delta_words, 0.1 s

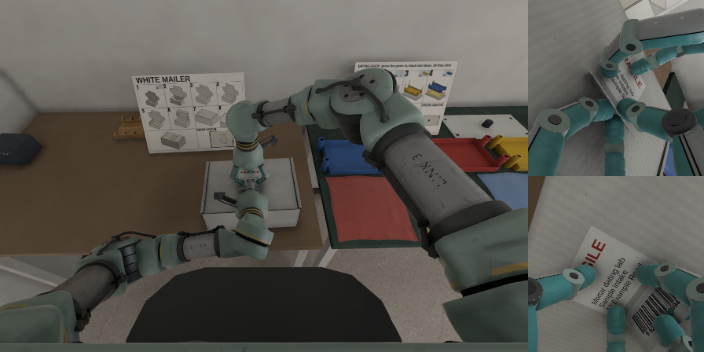R -44 587 451, 0 100 3, 5 3 -100, 42, tips 0 -29 146, 25 15 146, -25 14 146. L -38 579 395, -5 50 86, -4 -86 50, 3, tips 0 10 147, 8 -6 146, -7 -6 146. Base. Head 0 52. Camera 721, 0 79 61, 100 0 0

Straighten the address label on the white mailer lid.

R down 1 tipaway 0 open 1t500500500i500500500m500500500 L right 0 tipaway 0 close 1t500499499i501501500m499501500 B500500500
